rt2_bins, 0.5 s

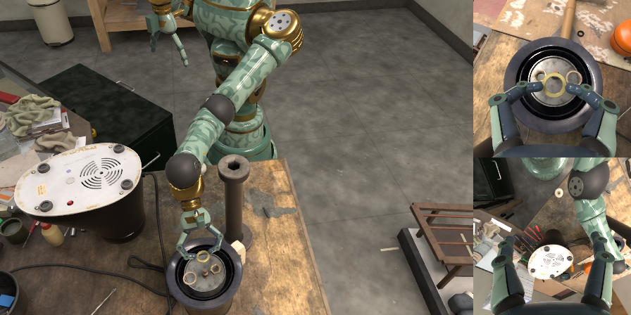R 353 58 377, 0 0 -100, 0 100 0, 83, tips 0 -50 96, 0 49 97. L 591 341 156, 39 58 -71, 83 -56 0, 22, tips 0 19 84, 0 -14 85. Camera 819 583 776, -56 -41 -72, -60 80 1

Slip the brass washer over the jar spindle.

0 128 128 128 128 128 128 0 128 128 128 128 128 128 128 129 172 128 128 128 233 128 128 128 128 128 128
